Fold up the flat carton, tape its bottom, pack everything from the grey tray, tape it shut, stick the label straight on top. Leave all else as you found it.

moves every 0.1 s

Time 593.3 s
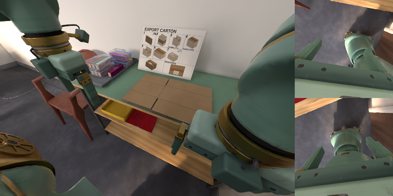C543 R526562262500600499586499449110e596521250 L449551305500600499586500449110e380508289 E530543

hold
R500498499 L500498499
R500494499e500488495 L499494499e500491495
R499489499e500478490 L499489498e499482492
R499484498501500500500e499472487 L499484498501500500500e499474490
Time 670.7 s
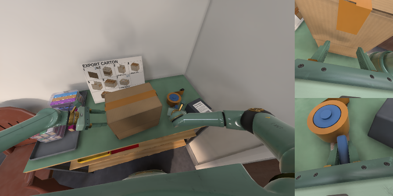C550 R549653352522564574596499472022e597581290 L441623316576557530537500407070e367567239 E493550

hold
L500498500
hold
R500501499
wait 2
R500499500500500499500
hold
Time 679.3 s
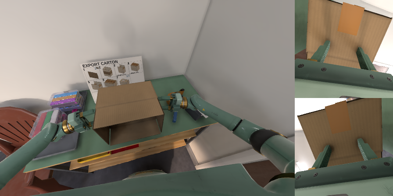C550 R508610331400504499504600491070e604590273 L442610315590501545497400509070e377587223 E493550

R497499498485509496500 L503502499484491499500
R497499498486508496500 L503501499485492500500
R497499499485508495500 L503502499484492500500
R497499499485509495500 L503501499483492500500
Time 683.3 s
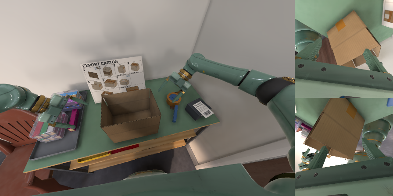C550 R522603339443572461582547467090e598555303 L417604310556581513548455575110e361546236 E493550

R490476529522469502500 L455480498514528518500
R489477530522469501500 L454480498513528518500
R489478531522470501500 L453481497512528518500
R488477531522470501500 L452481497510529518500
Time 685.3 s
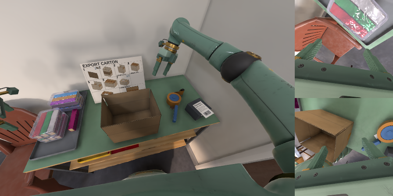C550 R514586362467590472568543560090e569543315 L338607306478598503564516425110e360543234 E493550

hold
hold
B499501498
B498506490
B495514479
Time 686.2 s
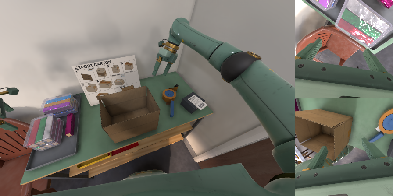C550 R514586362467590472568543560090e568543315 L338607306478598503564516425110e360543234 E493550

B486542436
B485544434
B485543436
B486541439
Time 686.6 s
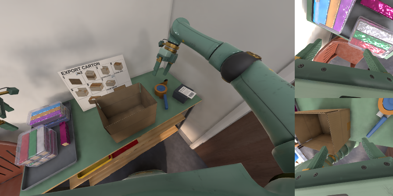C550 R514586362467590472568543560090e569543315 L338607306478598503564516425110e361543234 E493550

B487538443
B488533450
B490526460
B493518472
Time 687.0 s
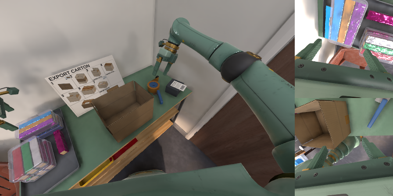C550 R514586362467590472568543560090e569543315 L338607306479598503564516425110e361543234 E493550

B496511483
hold
hold
hold
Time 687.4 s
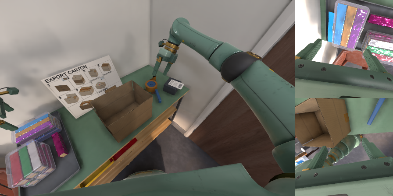C550 R514586362467590472568543560090e569543315 L338607306478598502564516425110e360543234 E493550

hold
hold
hold
hold
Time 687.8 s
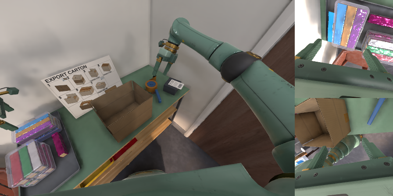C550 R514586362467590472568543560090e569543315 L338607306478598503564516425110e360543234 E493550

L503516502
L506533504501500500500
L507541506
L506539506
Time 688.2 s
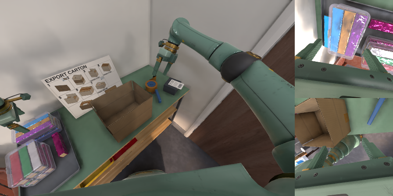C550 R514586362467590472568543560090e569543315 L340620308479598503564516425110e361547236 E493550

L504532503
L501524501
L497513504
L494505506500500500500
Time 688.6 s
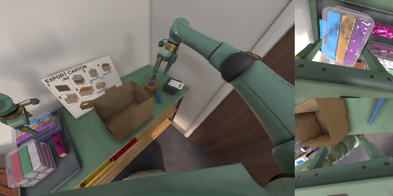C550 R514586362467590472568543560090e569543315 L340629310479598503564516425110e362551240 E493550

L495505505496499496500
L497507502492498493500
L499509500492498492500
L500509499493499494500
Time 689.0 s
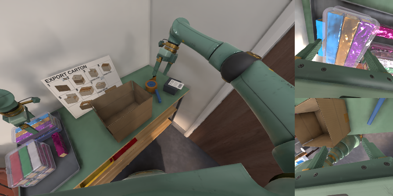C550 R514586362467590472568543560090e568543315 L338632310488599493567503426110e365554248 E493550

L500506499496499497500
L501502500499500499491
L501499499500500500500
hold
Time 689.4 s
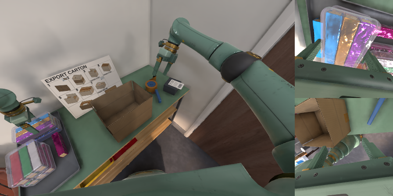C550 R514586362467590472568543560090e569543315 L339633310490599490567500426107e367555251 E493550

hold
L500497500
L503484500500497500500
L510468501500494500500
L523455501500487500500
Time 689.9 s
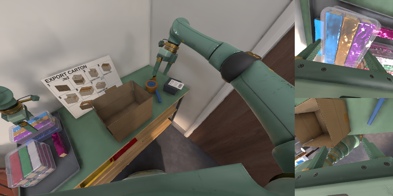C550 R514586362467590472568543560090e569543315 L340627310490599490570500429107e366553249 E493550

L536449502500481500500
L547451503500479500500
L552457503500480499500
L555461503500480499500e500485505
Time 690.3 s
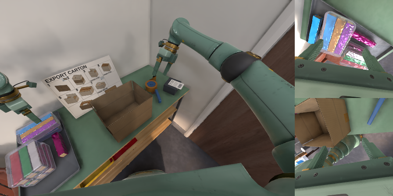C550 R514586362467590472568543560090e568543315 L358608312492599489587501450101e363546246 E493550

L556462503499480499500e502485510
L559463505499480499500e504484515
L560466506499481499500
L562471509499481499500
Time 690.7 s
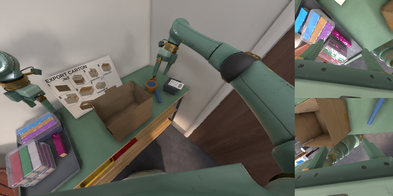C550 R514586362467590472568543560090e568543315 L382593314496599487597501477101e365540251 E493550

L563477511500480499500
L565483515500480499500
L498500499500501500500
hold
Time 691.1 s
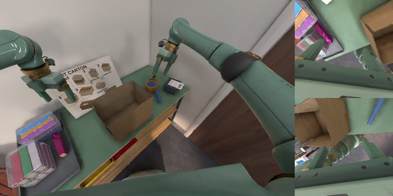C550 R514586362467590472568543560090e567543314 L399587317498599486600501494101e367536259 E493550

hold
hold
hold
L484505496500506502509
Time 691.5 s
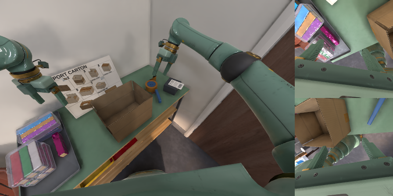C550 R514586362467590472568543560090e568543315 L394589316498599487599501490101e367537256 E493550

L463511491501512503500
L448515488502516504500
L444515488502518505500
L443517488502520505500
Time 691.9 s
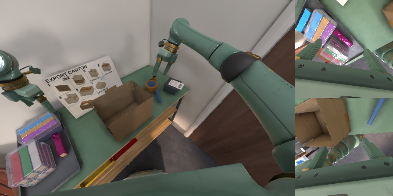C550 R514586362467590472568543560090e569543315 L376594312491599490595506469110e364540247 E493550

L444519488502520506500
L445525488502521506500
L449530489502520506500
L460531491502518505500
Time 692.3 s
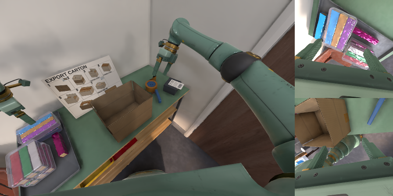C550 R514586362467590472568543560090e569543315 L353605308482598496581513443110e361543238 E493550

L470528494502515504500
L484518497502509503500
L494507499
hold
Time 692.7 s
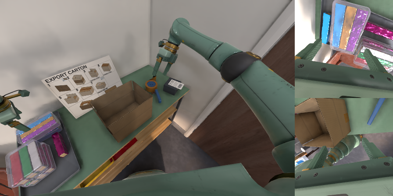C550 R514586362467590472568543560090e569543315 L345613306478597501572517433110e361544235 E493550

L501499500
hold
hold
L505519505
L509537509
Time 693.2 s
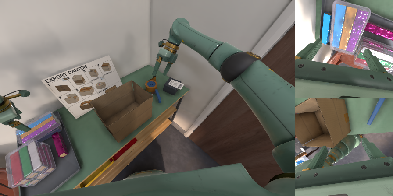C550 R514586362467590472568543560090e568543315 L345615307478597501572518433110e361545236 E493550

L507542509
L502532505
L497518504
L494507505500499499500
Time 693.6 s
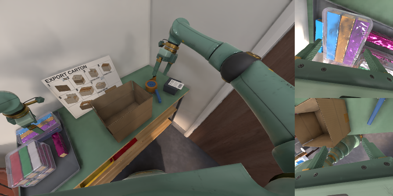C550 R514586362467590472568543560090e569543315 L346629309478597501572517433110e363550241 E493550

L495505505496499496500
L497508502493498492500
L499510500493498491500
L500509499494499493500
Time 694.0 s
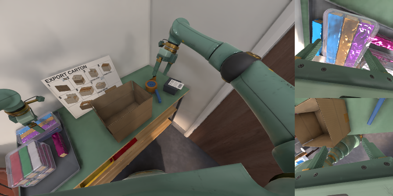C550 R514586362467590472568543560090e568543315 L345632311487599493575505434110e365553247 E493550

L501506499496500496500e504501512
L501501499499500498491e501498505
L500499499500499500500
hold
